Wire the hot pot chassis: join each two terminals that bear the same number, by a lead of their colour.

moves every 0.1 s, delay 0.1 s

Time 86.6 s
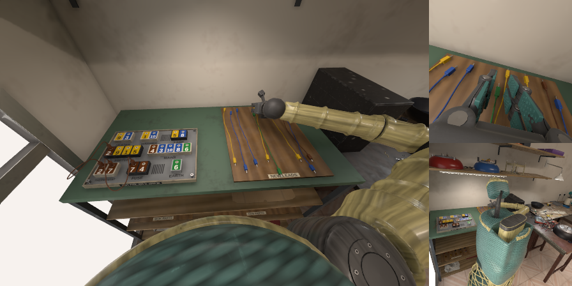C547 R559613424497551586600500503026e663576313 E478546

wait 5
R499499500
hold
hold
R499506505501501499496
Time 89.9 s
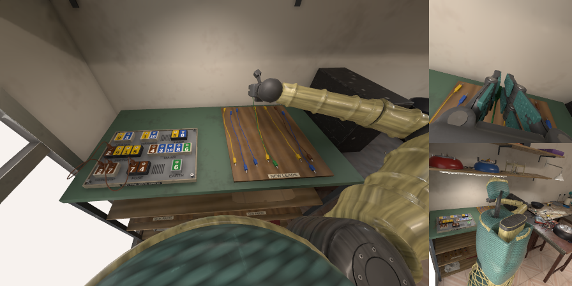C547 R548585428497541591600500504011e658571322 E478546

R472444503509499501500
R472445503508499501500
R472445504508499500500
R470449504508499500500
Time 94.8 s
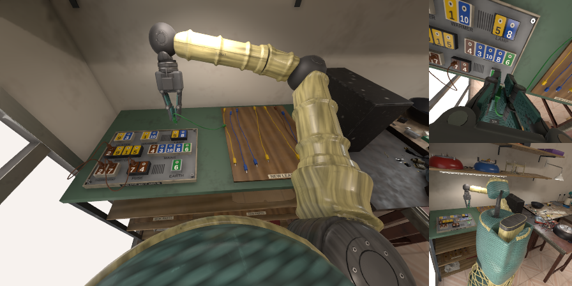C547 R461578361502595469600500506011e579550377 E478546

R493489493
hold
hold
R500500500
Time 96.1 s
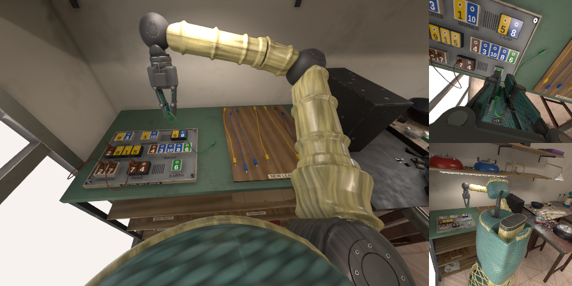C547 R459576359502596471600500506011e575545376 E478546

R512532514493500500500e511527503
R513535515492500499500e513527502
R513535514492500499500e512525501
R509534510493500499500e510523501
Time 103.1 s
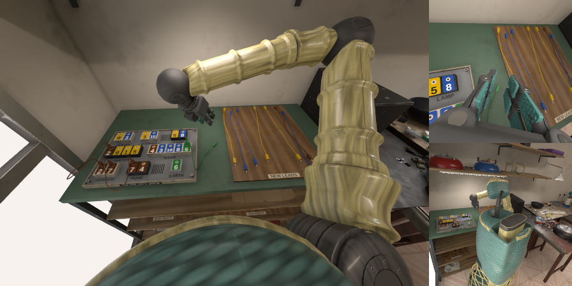C547 R492589367533577554588495454026e589525366 E478546

R508541495513507496500e455459490
R503549497509505496500e442468495
R500545497506504497500e448488503
R499532497503503498500
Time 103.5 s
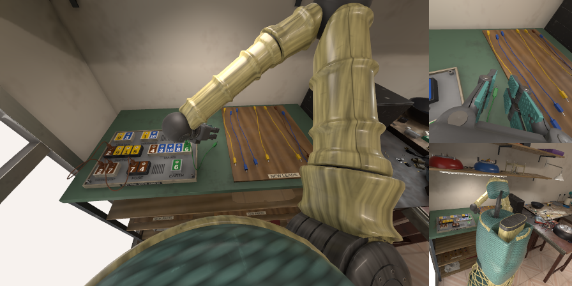C547 R496608366542564565584500445026e570507361 E478546

R500520499501501499500
R500508500
hold
hold
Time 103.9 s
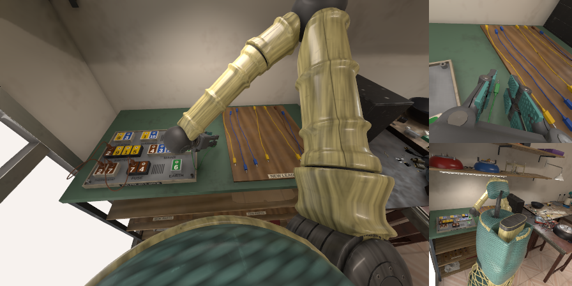C547 R496615365544561565583500444026e560509364 E478546

hold
R502508503501500499496
R503516506502499498500
R504519507502499499500
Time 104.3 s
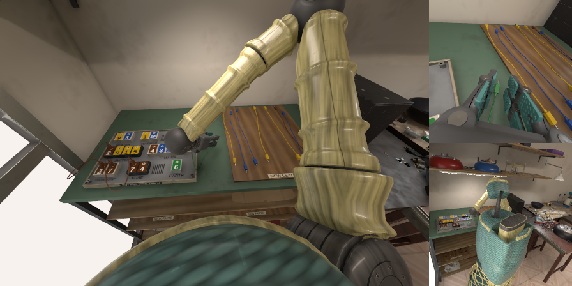C547 R496619367545560566583500444022e559511365 E478546

R506518506
R505513504501500500500
R503508502
hold
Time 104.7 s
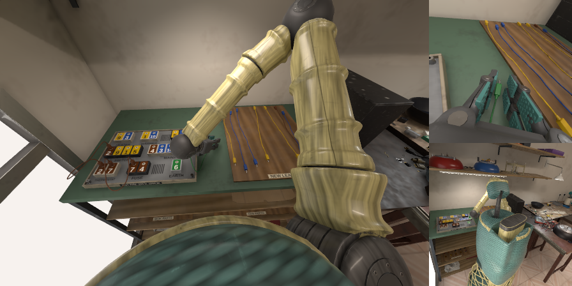C547 R498625369545559567583500444022e558514367 E478546

hold
hold
R500501500
R500502500
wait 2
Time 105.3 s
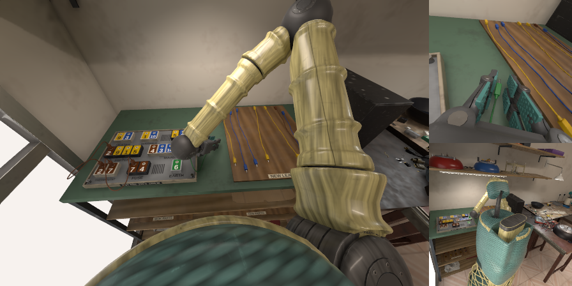C547 R499625369545559567583500444022e558515368 E478546

R500501500499500500490
R500499500499500500490
R498491500498500502490
R496480499495500504500
R495463496489499506500
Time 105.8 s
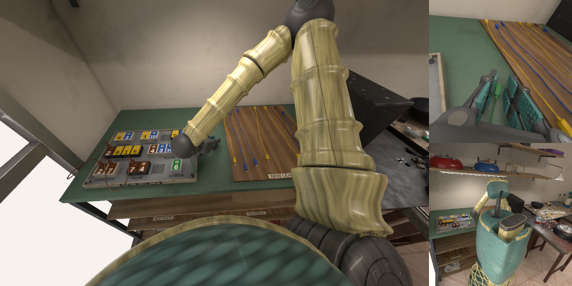C547 R498624368544560566583500444022e560514366 E478546

R493448493484497508488e559481477
R493441487480493510500e568487474
R494441482478490510500e568494474
R495443478478488511500e561502476
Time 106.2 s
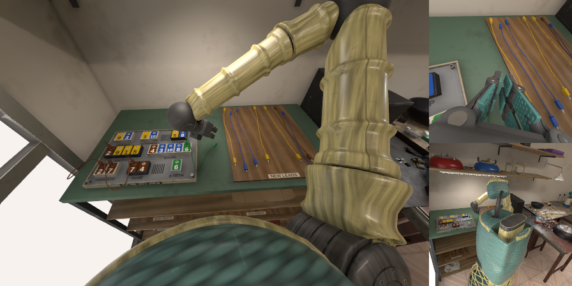C547 R496603365533578553586498449000e583507357 E478546

R494448474478487511500e552508480
R491461467477487510500
R487475462477488508500
R483490460477490507500
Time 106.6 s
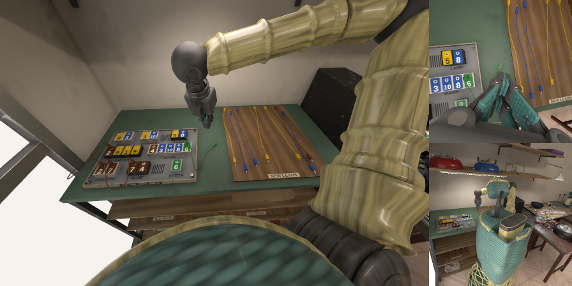C547 R493581353511596528595499468000e604509349 E478546

R480503463476490505500
R477514478474489503500e485524524
R474522493473489502500
R472529504472489502500
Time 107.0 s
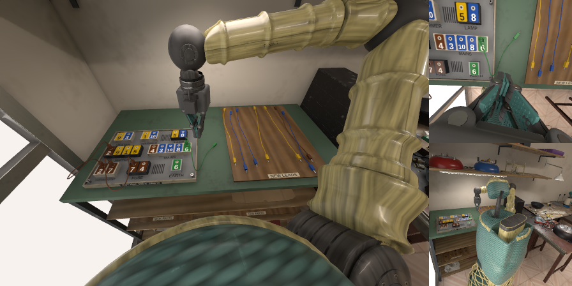C547 R484581339501600493599498484000e603515354 E478546

R472533508472489502500
R471533509475490502500
R470532508480492503500e468539527
R471529505486496502500
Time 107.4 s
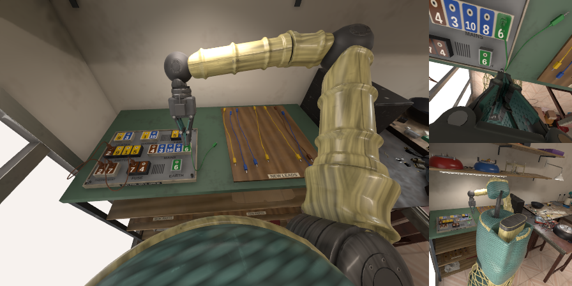C547 R472594341503589455600497502000e590531367 E478546

R474525503492499501500
R480517502496500501500
R487511501498500500500
R495505500
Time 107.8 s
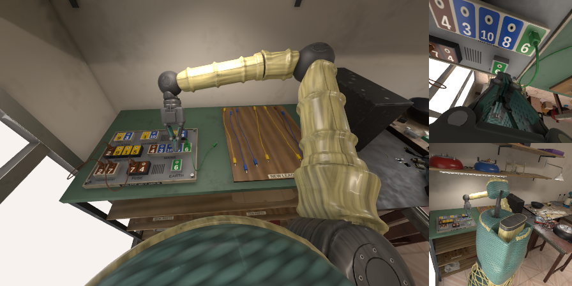C547 R460605344504581441600500506000e576542375 E478546

hold
hold
hold
hold
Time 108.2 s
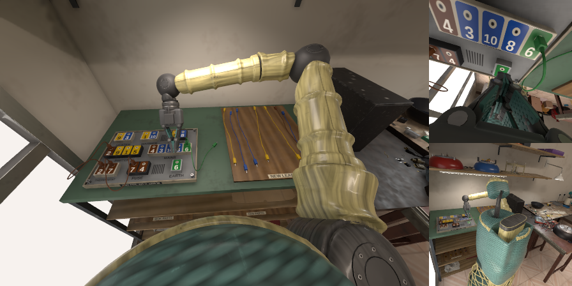C547 R460606344504581441600500506000e576542375 E478546

hold
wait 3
R503494503504501500526
R507487506510502500500
R514476510518505500500
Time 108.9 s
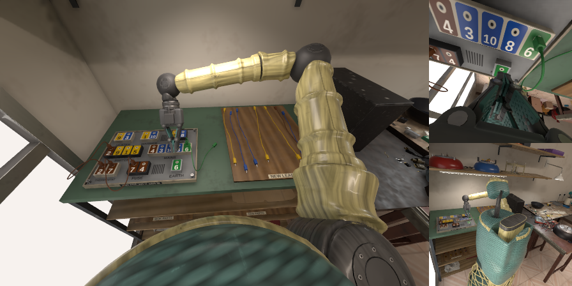C547 R460605344503582443600500506004e577540374 E478546

R520470513524507499500
R523472515527508498500e526462476
R524479516528508496500
R524490517529508494500
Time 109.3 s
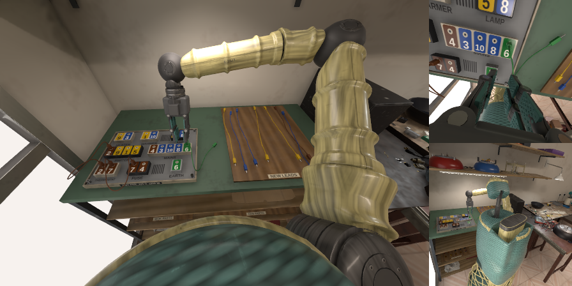C547 R470593351501598478600498494026e589521363 E478546

R524498515529508493500
R523503514529508492500e499471483
R524505515530509492500e493473486
R524506514530509493500e490475487
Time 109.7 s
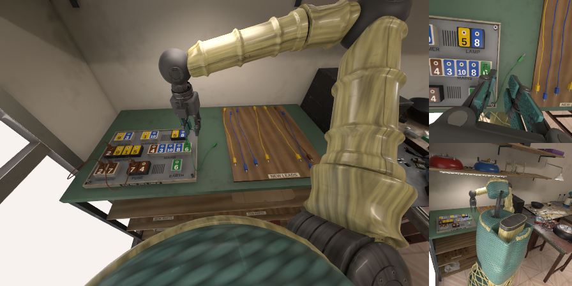C547 R479592357509598515598494481026e591511357 E478546

R523507512530508494500e485477490
R521514511529507494500e475482496
R519523510528507494500e462487504
R515536508525506493500e445497513
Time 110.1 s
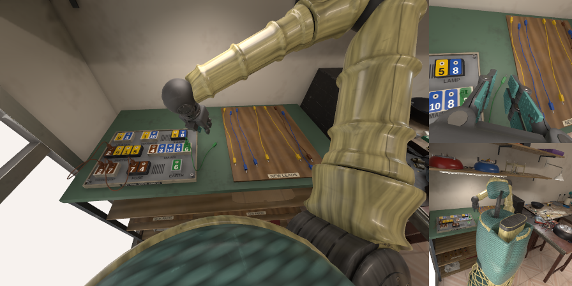C547 R489596363522581554594497466026e585502353 E478546

R511544505521506492500e434507521
R506539502515504494500
R503527500509503496500
R503514499505502498500
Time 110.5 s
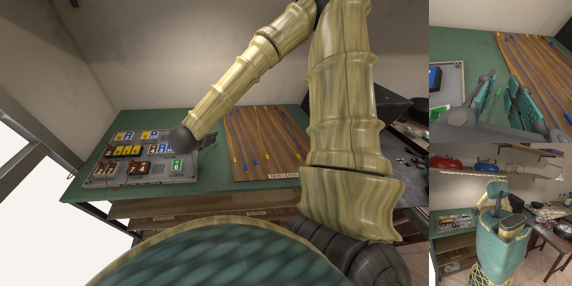C547 R495612365534558574591500458026e562503360 E478546

hold
hold
hold
hold
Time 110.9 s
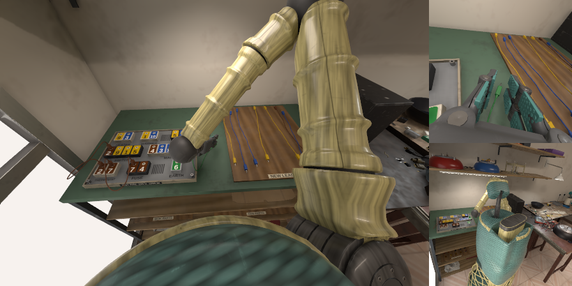C547 R495616365536554576590501457026e556505362 E478546

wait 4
R500501500
hold
hold
hold
R503507503500500499496
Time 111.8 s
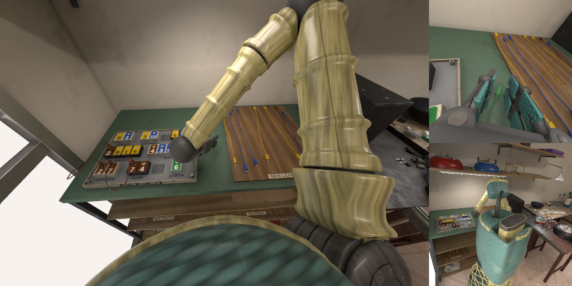C547 R495616365536555576590501457026e556506362 E478546

R506515506
R507518507
R507517505
R504512503
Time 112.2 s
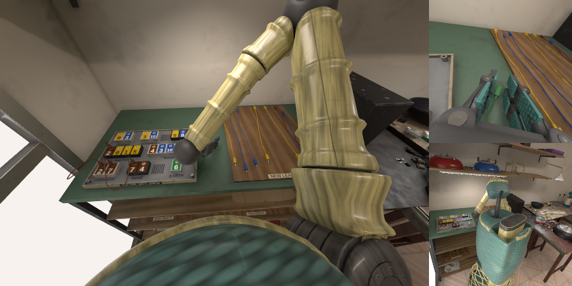C547 R498622368536554576590500457022e555509364 E478546

R502507503
R501504501
hold
hold
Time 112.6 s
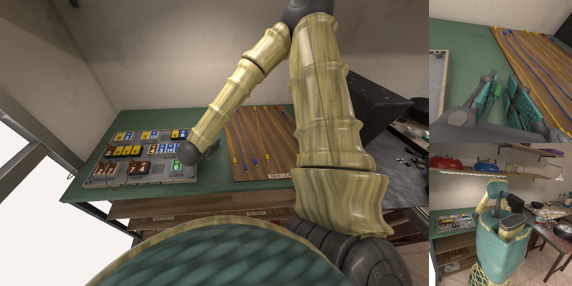C547 R499625369536554576590500457022e555512366 E478546

R500500500499500500490
R500500500499500500490
R500500499500500500481
hold
hold
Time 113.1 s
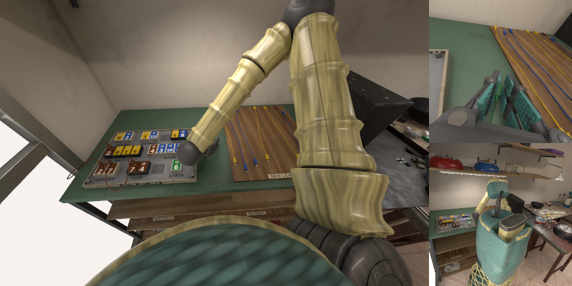C547 R499625369536554576590500457011e556512366 E478546

R500500500
R499495500498500500500
R497486500496500502500
R495471498492500504500
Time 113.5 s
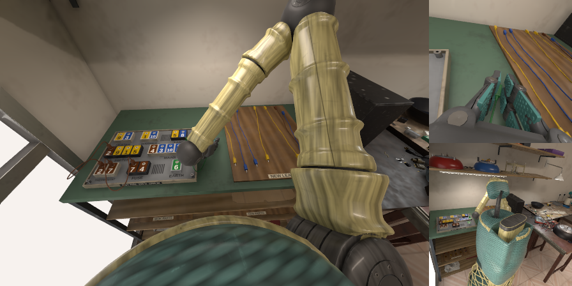C547 R499624369536555575590499457011e557511365 E478546

R493455495486499506500
R493445490481496507500
R494441485478493507500e572488470
R494441480477491508500e567498472
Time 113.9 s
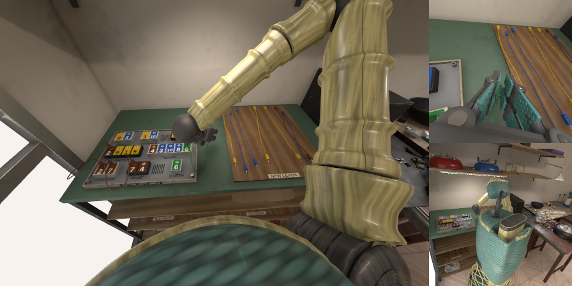C547 R496607366529572563591498459011e578502355 E478546

R493445477477490508500e558504477
R492454471477490508500
R489468464476491507500
R486483461476492506500
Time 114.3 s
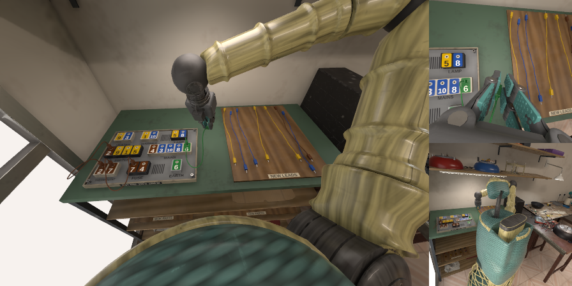C547 R493583356512592538597498474011e602503345 E478546

R483496461476492504500
R480508469475492503500
R476518484473491502500e482526528
R473525498472491501500e476534535
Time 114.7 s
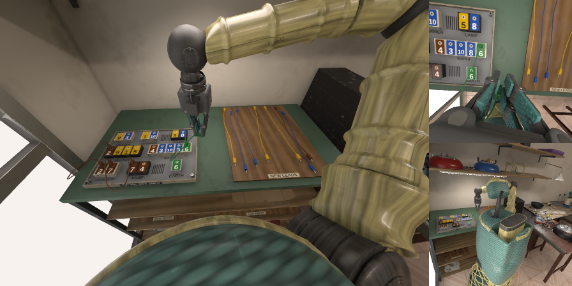C547 R486580340502600504599498487011e603507348 E478546

R471530507471491501500e471539537
R470531510473492501500e469540535
R470531509477493502500e467538531
R471530506484495502500e469530524
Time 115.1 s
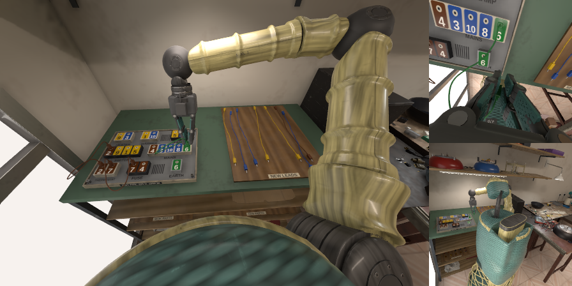C547 R474591341503593463600497502011e591522363 E478546

R472527504490498501500e470522518
R477521502494500500500e475516513
R484514501497500500500
R492507500
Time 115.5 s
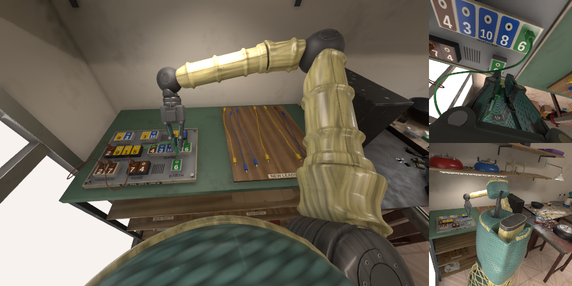C547 R462603343504584446600499507011e578533372 E478546

hold
R499500500
hold
hold
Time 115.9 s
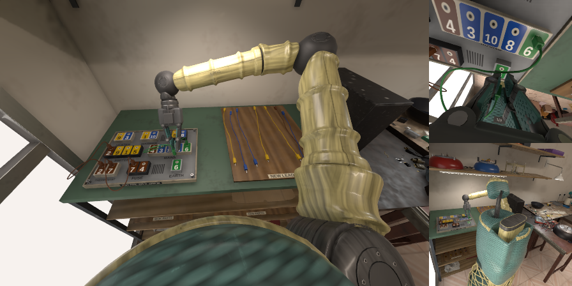C547 R460605344504584446600500507011e575534373 E478546

hold
R500506499
R500513499
R499518500500501500500
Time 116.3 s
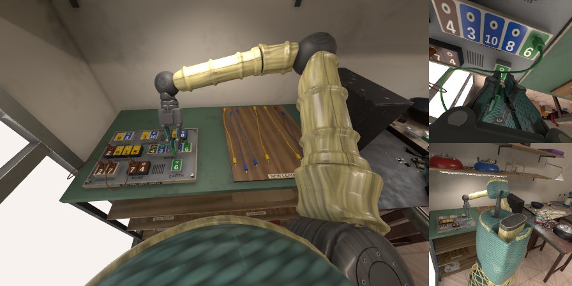C547 R460607344504584446600500507011e575535374 E478546

R499518500
R500515499
R500510499
R500507500
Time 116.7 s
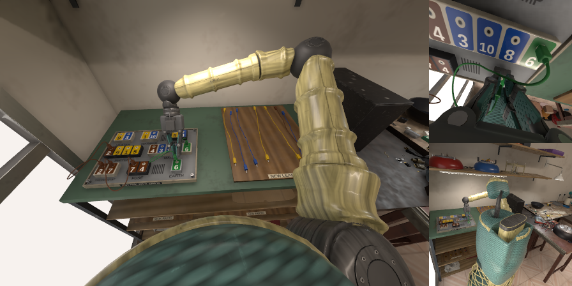C547 R459613344504584446600500506011e574537374 E478546

R500506500
hold
hold
hold
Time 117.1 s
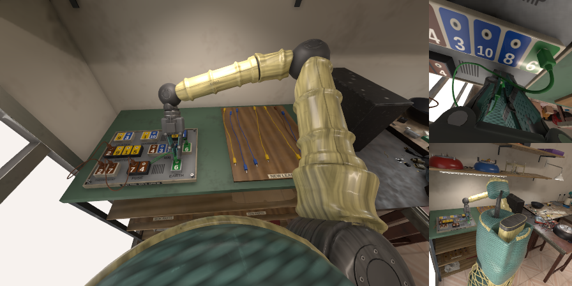C547 R459615344503584445600500506011e574538375 E478546

hold
R500505500501500500500
R500509500502500500500
R500511499
R500513499503500500500
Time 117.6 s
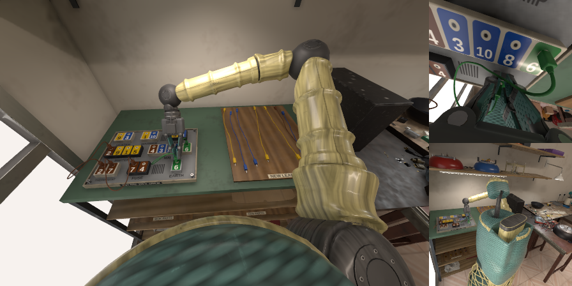C547 R459616344503584446600500506011e574539375 E478546

R500512499
R500509499502500500500
R500505500501500500500
R500501500
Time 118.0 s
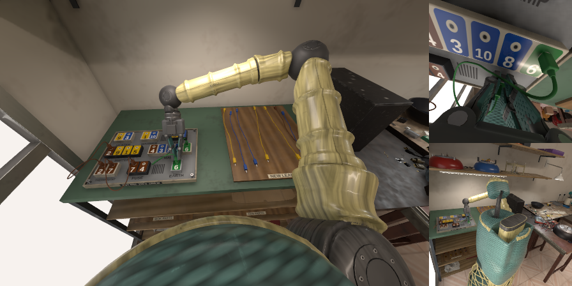C547 R459617344503584445600500506011e574539375 E478546

R500500500501500500500
hold
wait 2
R500500500501500500511
hold
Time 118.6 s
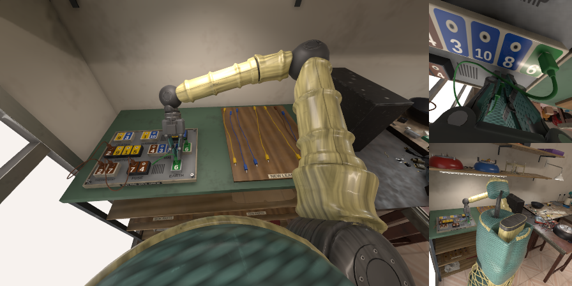C547 R459617344503584446600500506011e574539375 E478546

hold
hold
R499496501
R499488505e501499499
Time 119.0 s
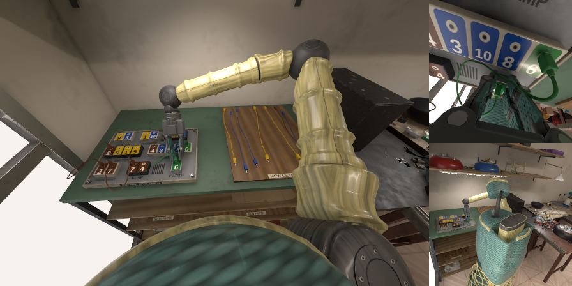C547 R460617344503584446600500506022e574539375 E478546

R499474509502500500504e503490496
R499457513507500500500e505476491
R500445515513500500500
R502441514519500501500
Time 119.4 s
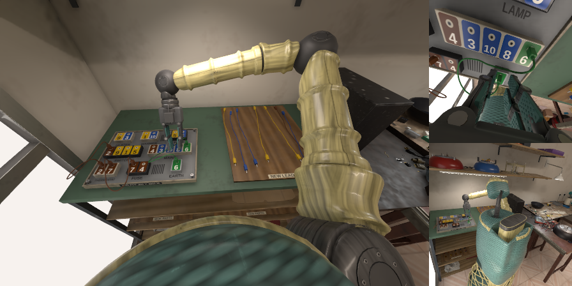C547 R459600349503589455600500506026e576529371 E478546

R508448519523501501500
R517462527523502500500
R527477536523502499500e527478479
R534489543523503499500e533490482
